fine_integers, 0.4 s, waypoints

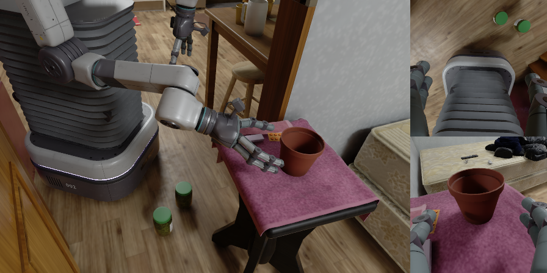R 745 -315 599, 94 16 -31, 17 -98 0, 118, tips 0 -69 146, 12 66 147, -12 66 146. L 404 13 613, -13 0 -99, 0 -100 0, 126, tips 0 75 145, 12 -74 147, -12 -74 147. Camera 706 -813 1012, -18 74 -64, 96 27 5
74535,-31521,59947,-24538,-2181,-17845,11840,0,-6913,14567,1152,6638,14704,-1151,6637,14640,40385,1252,61340,-31339,-1,2068,12610,0,7509,14547,1152,-7401,14657,-1151,-7401,14657

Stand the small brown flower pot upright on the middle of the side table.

72579,-31695,62898,-24499,-2190,-17858,11873,0,-6848,14569,1151,6692,14694,-1152,6752,14701,40408,1265,61345,-31340,-3,2065,12610,0,7509,14547,1151,-7401,14657,-1151,-7401,14657
